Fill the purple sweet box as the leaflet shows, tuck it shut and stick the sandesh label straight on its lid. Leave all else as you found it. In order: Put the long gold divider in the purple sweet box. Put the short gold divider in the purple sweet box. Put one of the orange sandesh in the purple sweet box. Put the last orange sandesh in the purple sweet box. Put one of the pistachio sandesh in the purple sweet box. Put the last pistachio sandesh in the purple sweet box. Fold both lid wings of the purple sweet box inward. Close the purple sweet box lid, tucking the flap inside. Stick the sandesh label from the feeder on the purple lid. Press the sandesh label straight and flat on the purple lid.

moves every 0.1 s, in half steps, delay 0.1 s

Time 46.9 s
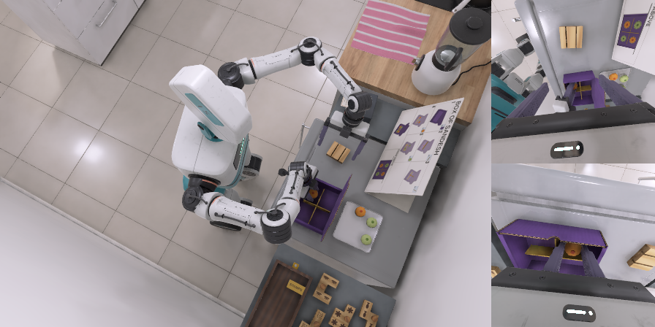C573 R542878326527595486547500588041e502768280 L562836360484594470589501454128e538792444

hold
hold
hold
hold
R500482500
R500460500
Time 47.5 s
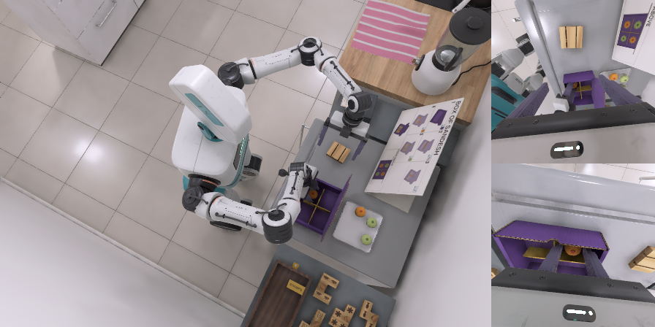C573 R542880326527595486547500588051e503769280 L562836360484594470589501454128e538792444

R500436500
R502418500500498500500
R506416499498488500500e467456482
R511422498498480498500e465462480
R516420499498472498500e462468473
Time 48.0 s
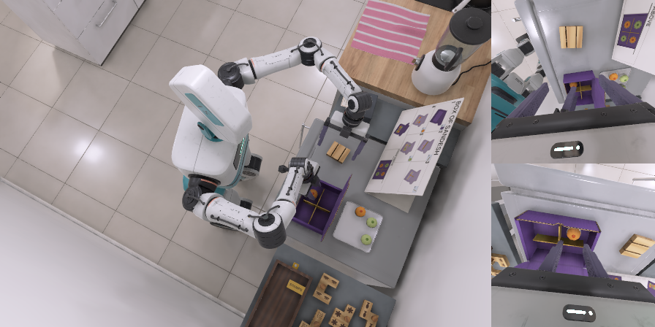C573 R542862326529595486543500590051e496760276 L562836360484594470589501454128e538792444

R521412497498466498503
R523408496498466498500
R523408496499464496500
R525408494499464496500
R526410492497464495500e473490479
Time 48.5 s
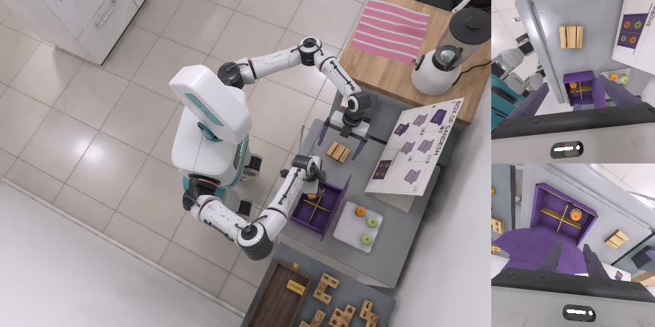C573 R548837325534594496513500599054e486754267 L562836360484594470589501454128e538792444

R530414491496464497500e478492484
R534416490498464498505e486498487
R539424484499464496500
R546434480499464496500
R553454473499466496500
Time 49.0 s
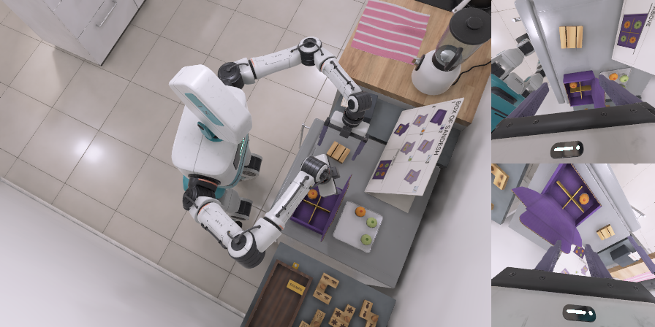C573 R556814322537593507479501598059e481753262 L562836360484594470589501454128e538792444

R560476468497466495500
R565502467497464495500
R566524469499464496500e528534501
R559542474499464494500
R548554478497464493500
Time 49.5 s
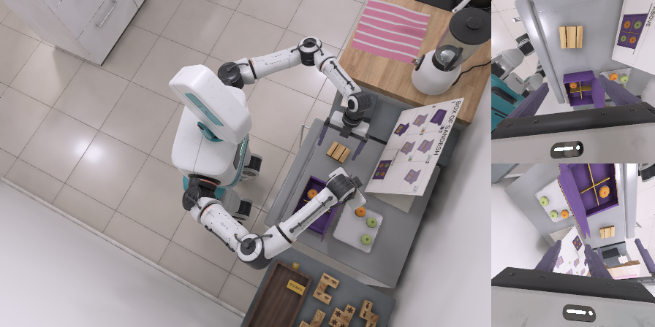C573 R573809314536592518448503585059e487761261 L562836360484594470589501454128e538792444

R540564481497464493500
R535572486499464494500
R530578489499466496500
R526580490497466495500e522548504
R519582493497464495500e517546505
